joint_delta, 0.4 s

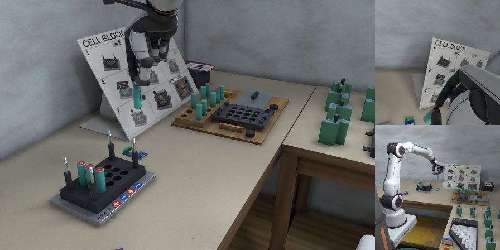R joints 5 12 94 -33 46 33, 715 -88 192, 8 9 -99, 81 -58 1, 2, tips 25 50 155, 26 82 157, 9 64 89, -15 61 79, -31 59 72. Torso joints 395. Base. Camera 173 497 469, 51 -74 -44, -83 -56 0

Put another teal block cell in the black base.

R388488512416555621498t501508496i501493496m500500500r500500500l501500500 B500500500
